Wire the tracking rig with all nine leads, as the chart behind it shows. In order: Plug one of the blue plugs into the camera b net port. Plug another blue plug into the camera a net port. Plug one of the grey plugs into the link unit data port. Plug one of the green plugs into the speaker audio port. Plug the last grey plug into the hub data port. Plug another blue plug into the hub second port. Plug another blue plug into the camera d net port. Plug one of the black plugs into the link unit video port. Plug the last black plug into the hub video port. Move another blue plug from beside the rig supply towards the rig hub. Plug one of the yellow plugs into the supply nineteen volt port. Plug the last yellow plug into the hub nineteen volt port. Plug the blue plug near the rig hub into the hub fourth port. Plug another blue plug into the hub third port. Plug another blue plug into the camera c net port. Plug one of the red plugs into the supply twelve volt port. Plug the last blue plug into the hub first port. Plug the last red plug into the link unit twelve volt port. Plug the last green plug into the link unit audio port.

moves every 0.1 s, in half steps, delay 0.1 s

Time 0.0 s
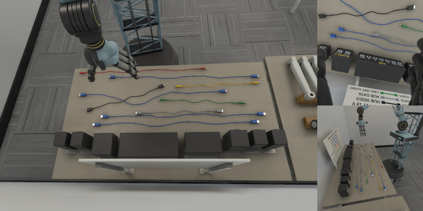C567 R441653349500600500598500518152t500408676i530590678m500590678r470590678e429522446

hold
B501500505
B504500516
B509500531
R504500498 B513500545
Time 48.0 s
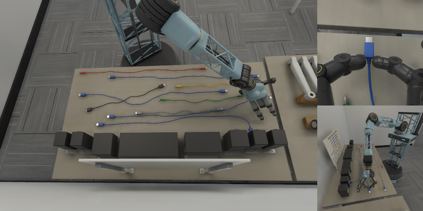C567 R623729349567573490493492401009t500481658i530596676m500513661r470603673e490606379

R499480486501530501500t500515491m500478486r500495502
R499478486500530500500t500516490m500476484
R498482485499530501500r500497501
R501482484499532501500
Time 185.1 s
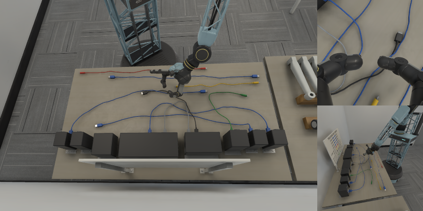C567 R488719363437573474457494590024t500476658i530624657m500522660r470625657e551569438

R419542543506544500500e441512410
R430546537506536500500e432512408
R449538527503526500500e437508423
R468524517503514500500e452502449
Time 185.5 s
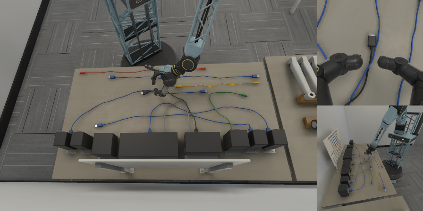C567 R474727371432573493480492598024t500476658i530624657m500522660r470625657e542571424

R485510508503506500500e473500473
Re488498489
hold
hold
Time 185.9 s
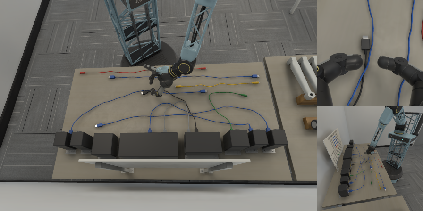C567 R472729373432573496485491598024t500476658i530624657m500522660r470625657e535572417

R486504501t500501500m500499499e488498489
R469508499499498499500e476500479
R443512498499496499500m500499500
R423516496500494500500
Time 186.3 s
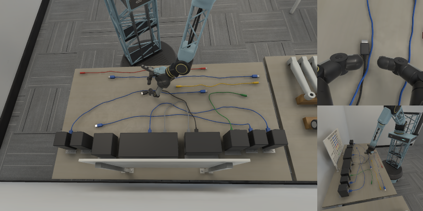C567 R467730372433574495484491598023t500476658i530624657m500522660r470625657e533572415

R416520498500492500500
R416522495499490499500
R426526499499492499500
R443530498500494500500
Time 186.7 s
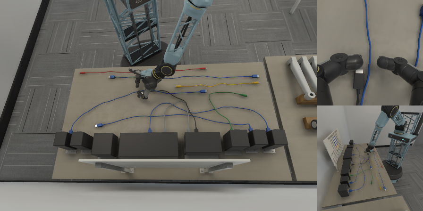C567 R447736371433574491478491597022t500476658i530624657m500521660r470625657e533581409

R466528499
R486522501
R499512501
Rr500501499
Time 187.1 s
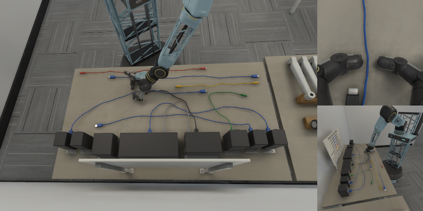C567 R442740371433574491476491597022t500476658i530624657m500521660r470625656e534587407

R500502500499500499500r500501499
Rt500501501m500498500r500499501
Rt500504501m500495500
Rm500495500
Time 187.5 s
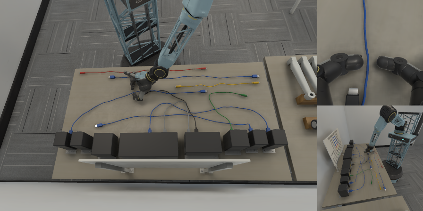C567 R442740371433574490476491597020t500477657i530624657m500521660r470626655e534587407

Rt500504500m500495500
Rt500504500m500495500
Rm500495500
Rt500504500m500495500
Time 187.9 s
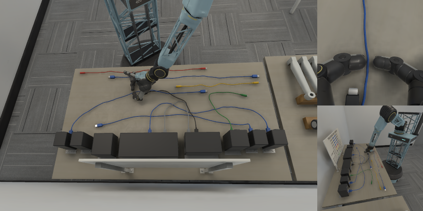C567 R442740371433574491476491597008t500482658i530624657m500514660r470626656e533587407

Rt500504500m500495500
Rt500504500m500495500
Rt500504500m500496500
Rt500504500
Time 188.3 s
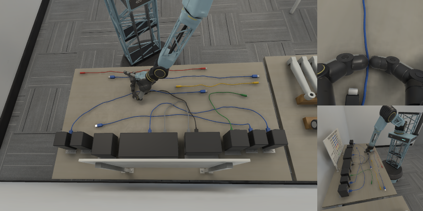C567 R442740371433574491476491597000t500485658i530624657m500509660r470626656e533587407

Rt500505500
Rt500500499m500498499
Rt500503497i500498501m500492495r500497503
Rt500508494i500495504m500484490r500494505
Rt500514491i500493506m500477484r500490508
Rt500514491i500492506m500477484r500491507
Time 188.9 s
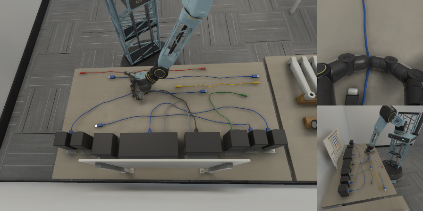C567 R442740371433574491476490597000t500488657i530622659m500506659r470625656e533587407

R503500497i500492506r500493506
R503492497i500492506m500478485r500492506
R501480499i500492505
R499460499i500492505r500492506e504468520
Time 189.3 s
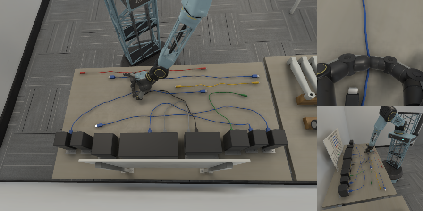C567 R442740371433574491476490597000t500489657i530613666m500505659r470621660e532586407

R500448494i500492505r500492505
R505456473t500511493i500492505m500481487r500492505
R508474451t500508495i500492505m500487491r500492505
R512494438t500504497i500491504m500493495r500492505
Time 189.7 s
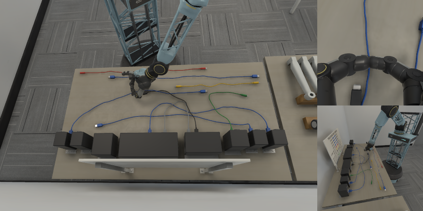C567 R443730367433574490476491597000t500489657i530602673m500505659r470609668e527575408

R510506437t500499499i500491504m500499498r500492505
R509516439t500498500i500496501m500501500r500492504
R511522443t500498500i500503498m500501500r500494503e483526474
R510530458i500510495r500502499
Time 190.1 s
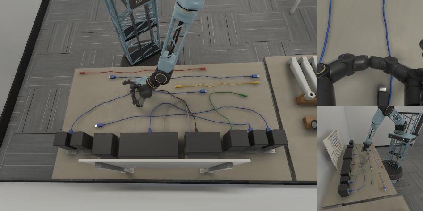C567 R445731355433574491476491597000t500487657i530593677m500507659r470601673e521576403

R504536477i500512494r500507497
R502532491t500505497i500511494m500492495r500509495
R501520499t500511493i500505497m500483488r500504498
Rt500513491i500497501m500480485r500496502
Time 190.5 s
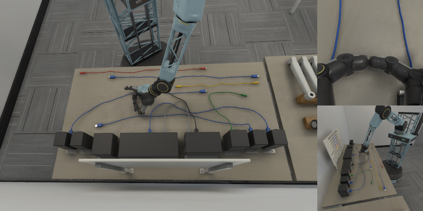C567 R447738349433574491476490597000t500487656i530606671m500506658r470608669e519583399

R499506501t500508495i500492505m500486491r500492505
R499506501t500504498i500492504m500492495r500492505
Rt500499500i500491504m500498499r500492505
Rt500497501i500493503m500502501r500494503
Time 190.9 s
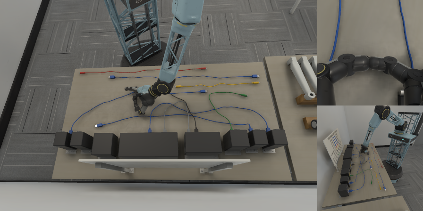C567 R447738349433574492476489596000t500488655i530600674m500505657r470608669e518583398

R500506500490500499500t500494501i500504498m500506501r500499501
R501502501t500495501i500516491m500508502r500508495
R506492505t500493501i500526484m500513502r500510493
R516478512496500499500t500492502i500518489m500513502r500512491
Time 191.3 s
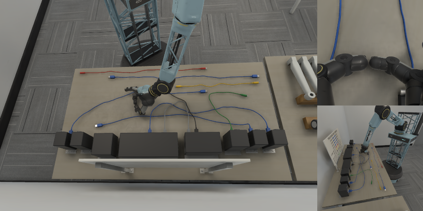C567 R447738349433574492476490597004t500483656i530601673m500510659r470610668e519583398

R541468529497502500500t500491501i500513491m500511501r500512490
R564470546497506500500t500494501i500508494m500506500r500508494e539468543
R576476556497510500500t500497500
R576480559497510500500m500500499
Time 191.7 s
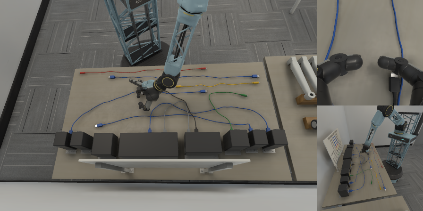C567 R458732357434574492479492597026t500474657i530623658m500524660r470626656e526575408

R560488559499508501500t500501500i500502498m500499500
R543496557499508501500
R522500544500506500500
R507502531
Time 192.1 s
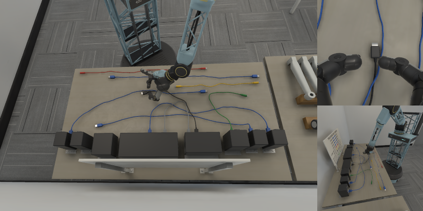C567 R469730369433574494485494599025t500475657i530623659m500523660r470623658e532572415

Rt500501501m500499500
R502502504
hold
R500500500
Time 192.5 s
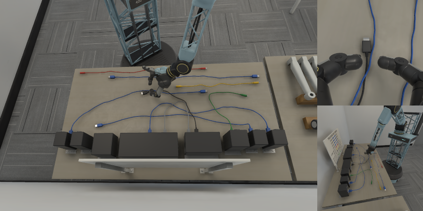C567 R470730372433574495485494599024t500475658i530623659m500523660r470623658e533572415

R499500499t500501500i500502498m500498500
R487502499501502499500t500501499m500498499r500501499
R470506500501506496500t500504498i500499500m500493497r500499501
R448510499504512490500t500502500i500502498m500498500r500502498
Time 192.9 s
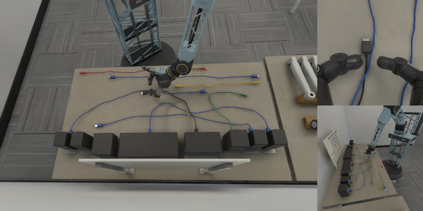C567 R469730372433574495486493599022t500476658i530622659m500521660r470623658e532572414

R432514498506516484500t500503499i500502498m500496499r500501499e416484447
R423516499504518480500t500500501i500505495m500502502r500502498e406486446
R426516499504518480500r500503497e406488452
R438522498503516484500i500503497m500502501e408496453
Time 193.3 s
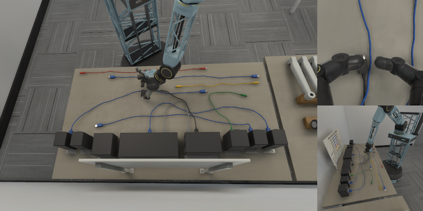C567 R453734372443582506497491600016t500478658i530620661m500518659r470622660e512569402

R450530499502512486500i500503497e409504454
R470528500i500503497e437510465
R489522501500502497500i500503497e469512481
R500512500i500503497
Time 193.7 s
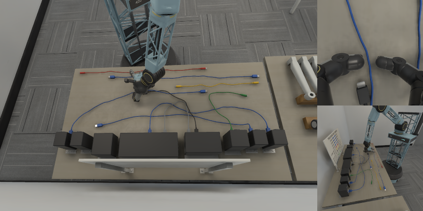C567 R445739372450586511504489599018t500478658i530618663m500519660r470622659e499570395

hold
Rt500502501i500508493m500497500r500503497
Rt500504501m500495500
Re488500495
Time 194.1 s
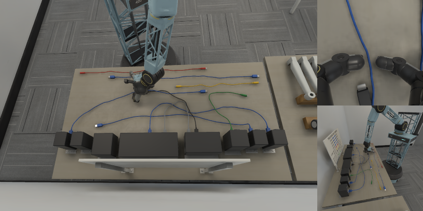C567 R444741372450586511504490599016t500479657i530618663m500518660r470622659e498571394

Rt500504501m500495500r500503497
Rt500503501m500495500
Rt500503501m500495500
Rt500503500m500495500
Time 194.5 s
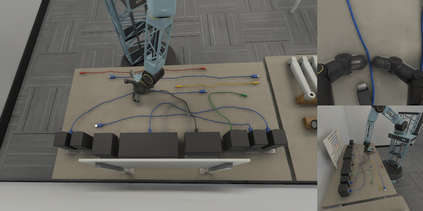C567 R445741372450586511504490599005t500484658i530621660m500512660r470621660e496571393

Rt500504500m500495500
Rt500504500
Rt500504501
Rt500504501
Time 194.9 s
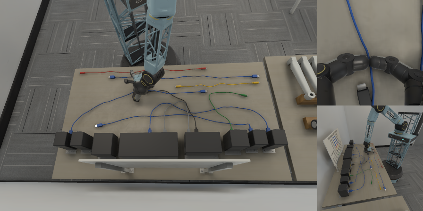C567 R445741372450586511504490599000t500487657i530621660m500508660r470621660e496571393

Rt500500499m500497499
Rt500504497i500501499m500489494r500501499
Rt500509494i500498502m500481488r500498502
Rt500514491i500494505m500476483r500494504
Ri500492506r500492506
Ri500492506r500492506
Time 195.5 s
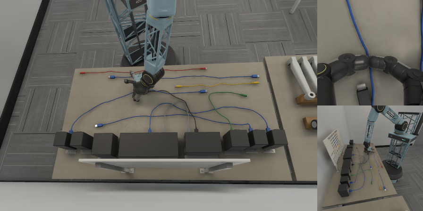C567 R445741372450586511504489599000t500488658i530617663m500506660r470619662e496571393

Rt500515491i500494505r500492506
R499500499i500494504
R499498499i500496503r500492506
R500496500t500515490i500498501m500476482
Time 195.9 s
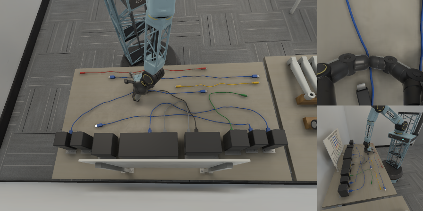C567 R444740372450586512504489599000t500488658i530608670m500506661r470616664e495570393

R500492500r500492505
R500490500r500492505
R500488500r500493505
R500486500r500492505
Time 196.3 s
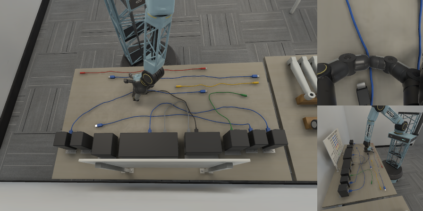C567 R444739372450586512504489599000t500489658i530604673m500506661r470609669e495569394

R500488500t500512492i500504497m500479486
R500494500t500509495i500503498m500484490r500497501
Rt500507496m500487492r500498501
Ri500505497r500497501
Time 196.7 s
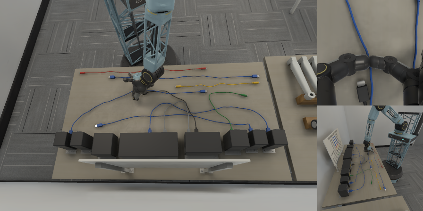C567 R444737372450586511504489599000t500488658i530602674m500506661r470602673e495567395

Rr500496502
R500496500
R499488499i500503498r500497501
R500478494
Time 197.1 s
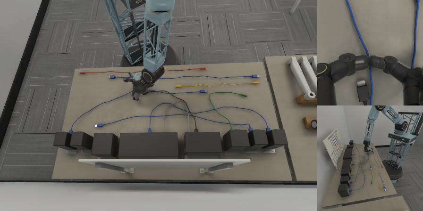C567 R444736372450586511504489599000t500488658i530606672m500506661r470599675e495567395

R502468489r500498501
R504468477r500497501
R506478463
R507492453
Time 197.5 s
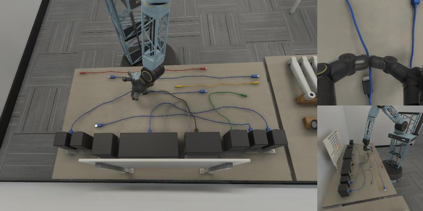C567 R445730368450586511504490599000t500488658i530605672m500506661r470595676e492562397

R508500451
R510504450
R511510451e479520481
R511516454e473524479
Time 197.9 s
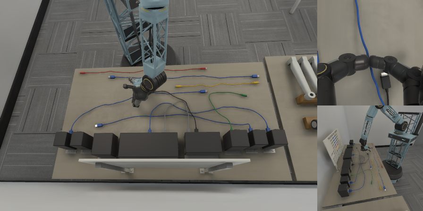C567 R447730357450586511504489599000t500488658i530605672m500506661r470594677e488564395

R509522457r500501500e485530478
R508526467e498532482
R506532481e503532484
R501532496e505526488
